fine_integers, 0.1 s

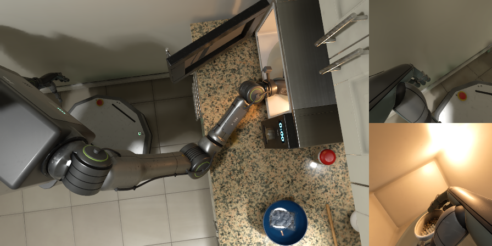R 807 -613 1006, 93 0 -36, 8 -98 20, 78, tips 18 7 148, 25 94 149, 5 111 149, -15 105 145, -33 101 130. L 125 292 489, -13 -47 -87, -76 -51 39, 114, tips 18 13 147, 25 -124 148, 5 -125 149, -15 -125 145, -33 -123 122. Camera 286 -434 2098, 6 5 -100, 61 -79 0
80738,-61315,100643,24810,2680,16977,7794,1822,688,14757,2485,9424,14918,471,11100,14921,-1512,10493,14467,-3324,10106,12967,12503,29242,48913,23637,-11622,1254,11420,1809,1263,14702,2510,-12434,14834,481,-12465,14913,-1494,-12534,14463,-3348,-12315,12227

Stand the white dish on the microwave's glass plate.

77522,-61215,100963,24812,2679,16974,8372,1822,288,14757,2485,9924,14917,471,11600,14921,-1512,10993,14467,-3324,10606,12967,12510,29254,48914,23633,-11624,1275,11420,1809,1263,14702,2510,-12434,14834,481,-12465,14913,-1494,-12534,14463,-3348,-12315,12228
